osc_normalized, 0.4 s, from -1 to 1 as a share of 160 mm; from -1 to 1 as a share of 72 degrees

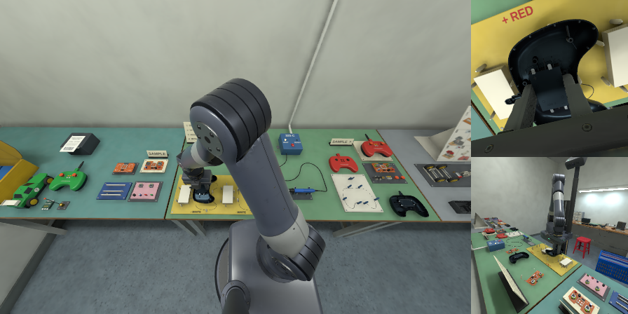R 317 308 79, 0 -1 -100, -3 -100 1, 37. Base. Head 0 54. Camera 13 155 740, 58 0 -81, 0 -100 0

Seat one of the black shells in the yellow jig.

[-0.020, 0.015, -0.019, 0.001, -0.002, 0.010, 0.40, 0.000, 0.000, 0.000, 0.000, 0.000]
